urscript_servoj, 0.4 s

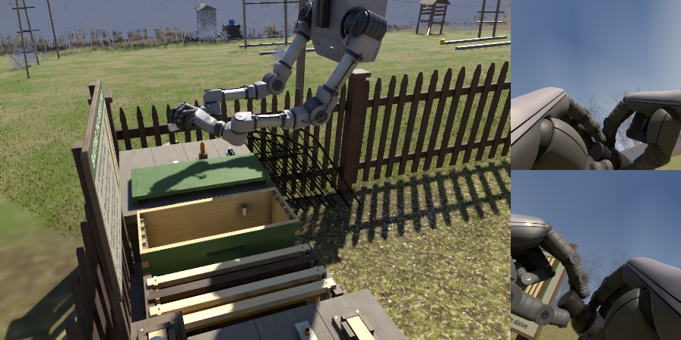R joints 29 -4 61 106 -32 -93, 714 -24 243, 67 60 -43, 49 7 87, 26, tips 16 24 125, 22 65 125, 5 65 125, -12 43 56, -28 41 51. L joints 22 -8 71 107 -30 -98, 684 4 255, 73 -57 -38, -42 6 -91, 19, tips 16 -29 124, 22 -63 126, 5 -64 125, -12 -42 57, -27 -39 52. Torso joints 606. Base. Camera 854 1430 783, -27 -84 -47, -95 31 -1
servoj([0.5089, -0.0780, 1.0564, 1.8561, -0.5544, -1.6205]) # right
rq_move(186) # right
set_thumb([0.016, 0.024, 0.125]) # right
set_index([0.022, 0.065, 0.125]) # right
set_middle([0.005, 0.065, 0.125]) # right
set_ring([-0.012, 0.043, 0.056]) # right
set_little([-0.028, 0.041, 0.051]) # right
servoj([0.3814, -0.1361, 1.2373, 1.8637, -0.5197, -1.7187]) # left
rq_move(204) # left
set_thumb([0.016, -0.029, 0.124]) # left
set_index([0.022, -0.063, 0.126]) # left
set_middle([0.005, -0.064, 0.125]) # left
set_ring([-0.012, -0.042, 0.057]) # left
set_little([-0.027, -0.039, 0.052]) # left
set_torso([0.606])
set_base([0.000, 0.000, 0.0000])

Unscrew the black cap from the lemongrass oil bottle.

servoj([0.5267, -0.1292, 1.1750, 1.2351, -0.6289, -1.1253]) # right
rq_move(226) # right
set_thumb([0.019, 0.064, 0.108]) # right
set_index([0.020, 0.043, 0.117]) # right
set_middle([0.005, 0.047, 0.117]) # right
set_ring([-0.012, 0.042, 0.056]) # right
servoj([0.5151, -0.0618, 1.0899, 1.7704, -0.8723, -2.0715]) # left
rq_move(169) # left
set_thumb([0.015, -0.022, 0.125]) # left
set_index([0.023, -0.070, 0.125]) # left
set_middle([0.005, -0.069, 0.125]) # left
set_ring([-0.012, -0.039, 0.063]) # left
set_little([-0.027, -0.038, 0.057]) # left
set_base([0.000, 0.000, 0.0004])
